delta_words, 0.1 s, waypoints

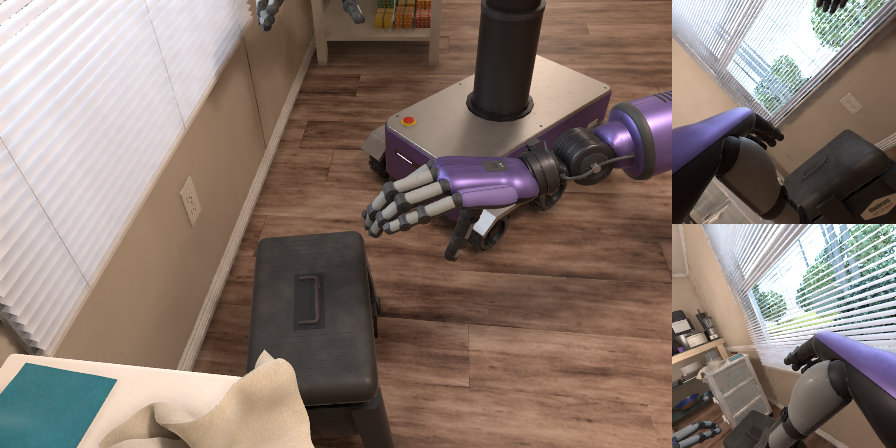R -87 515 1219, 14 46 -88, -93 -26 -28, 168, tips 26 -18 216, 37 182 218, 7 183 219, -22 184 213, -49 181 180. L 95 784 776, -59 79 -16, 80 60 3, 168, tips 26 19 216, 37 -183 218, 7 -183 220, -22 -184 213, -49 -181 180. Camera 1264, -5 69 72, 100 8 0

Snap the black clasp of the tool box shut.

done
